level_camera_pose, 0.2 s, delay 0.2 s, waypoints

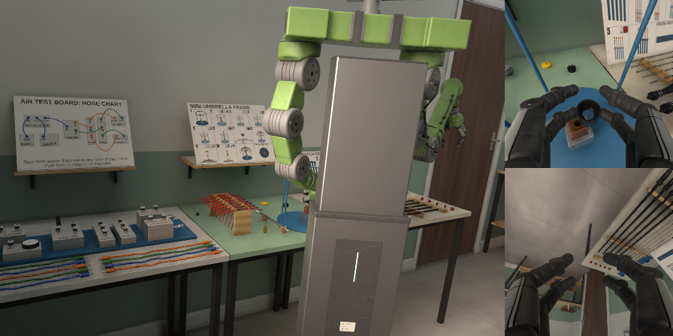R 863 201 1662, 31 88 35, -84 9 53, 39, tips 18 -28 147, 18 27 146, -18 27 146, -18 -27 146. L 318 518 1764, -12 47 88, 99 0 14, 27, tips 18 21 147, 18 -22 147, -18 -23 147, -18 23 147. Base. Camera 639, 2 22 98, 100 -7 0
R716550665531588535416509553039t500500500i500500500m500500500r500500500 L580630691488547588599500514027t500500500i500500500m500500500r500500500 B500500500

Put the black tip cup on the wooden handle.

R716550665531589534415509552039i500501501m500501501r500499501 L576631688488547588599500514027m500515496r500485495
